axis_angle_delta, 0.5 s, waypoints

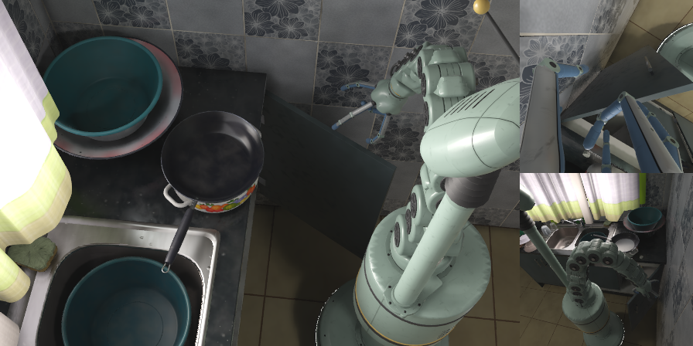R 409 -190 910, 31 8 -95, -33 94 -3, 140, tips 0 -63 191, -37 12 116, 39 53 192, -59 81 192, -99 -32 190. Camera -198 647 2446, 38 -28 -88, -62 -78 -2

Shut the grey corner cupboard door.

position: -1.8 -6.1 -6.3; rotation: 0.59 -0.42 0.69 12.5; gripper: 14.0; thumb: 0.0 0.0 0.0; index: 0.0 0.0 0.1; middle: 0.0 0.0 0.0; ring: 0.0 0.0 0.0; little: 0.0 0.0 0.0
